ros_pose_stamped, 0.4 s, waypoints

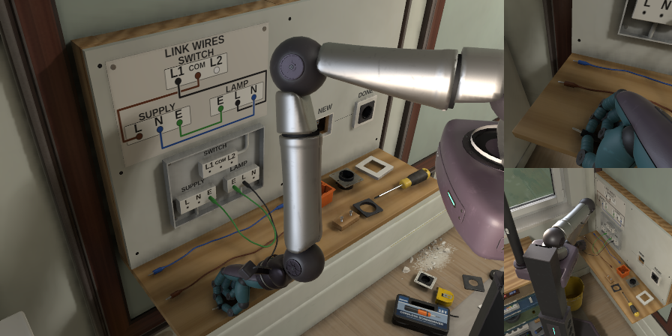R 530 54 0, 36 34 -87, 68 -73 0, 0, tips 18 37 105, 19 56 107, 6 43 69, -10 40 61, -21 39 55. Base. Camera 381 665 802, 11 -81 -57, -99 -14 0
pose: {position: {x: 0.5303, y: 0.0541, z: -0.0004}, orientation: {x: -0.899, y: -0.354, z: -0.239, w: 0.094}}
gripper: {position: 0.0000}
thumb: {thumb_x: 0.0182, thumb_y: 0.0369, thumb_z: 0.1051}
index: {index_x: 0.0187, index_y: 0.0555, index_z: 0.1070}
middle: {middle_x: 0.0065, middle_y: 0.0431, middle_z: 0.0694}
ring: {ring_x: -0.0096, ring_y: 0.0403, ring_z: 0.0614}
little: {little_x: -0.0206, little_y: 0.0395, little_z: 0.0551}
base: {forward: 0.0000, left: 0.0000, turn_left: 0.000}

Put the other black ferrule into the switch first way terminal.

pose: {position: {x: 0.5301, y: 0.0546, z: 0.0267}, orientation: {x: -0.899, y: -0.354, z: -0.239, w: 0.094}}
thumb: {thumb_x: 0.0180, thumb_y: 0.0419, thumb_z: 0.1033}
index: {index_x: 0.0197, index_y: 0.0495, index_z: 0.1041}
middle: {middle_x: 0.0065, middle_y: 0.0432, middle_z: 0.0646}
ring: {ring_x: -0.0095, ring_y: 0.0407, ring_z: 0.0572}
little: {little_x: -0.0210, little_y: 0.0405, little_z: 0.0520}
base: {forward: 0.0001, left: -0.0001, turn_left: 0.000}
